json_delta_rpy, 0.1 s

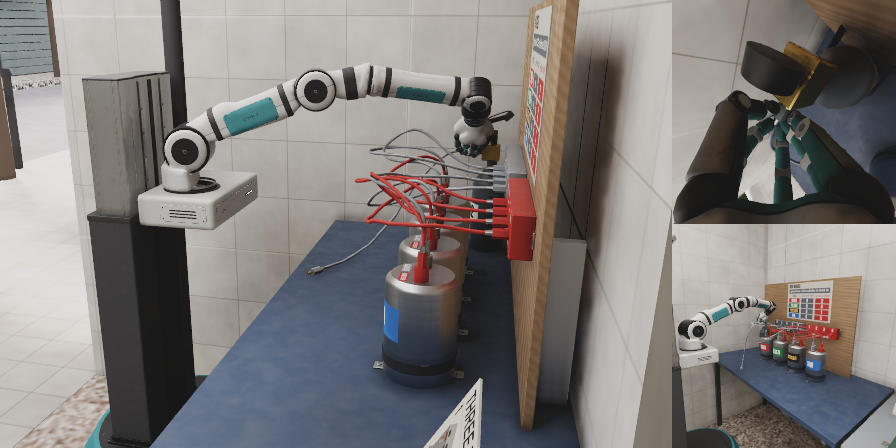R 757 360 292, -3 71 -70, -50 -62 -61, 11, tips 0 -21 144, 9 4 150, -2 6 149, -10 9 148, -20 -6 147. Base. Camera 792 -1510 635, -22 93 -29, 97 23 0

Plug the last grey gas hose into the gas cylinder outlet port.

{"arm": {"position": {"x": -4.6, "y": 0.5, "z": 0.1}, "grip": 0.15}, "base": {"forward": 0.3, "left": 0.1, "turn_left": 0.0}}
